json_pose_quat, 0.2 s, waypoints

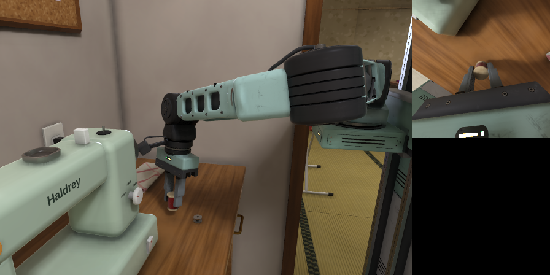R 660 67 53, 9 12 -99, 82 -58 0, 28. Camera 449 660 400, 20 -94 -29, -98 -21 0
{"arm": {"position": [0.660, 0.067, 0.053], "rotation": [0.035, -0.886, -0.457, -0.067], "gripper": 0.028}}

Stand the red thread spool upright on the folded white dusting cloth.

{"arm": {"position": [0.721, -0.006, 0.060], "rotation": [0.034, -0.887, -0.456, -0.068], "gripper": 0.018}}
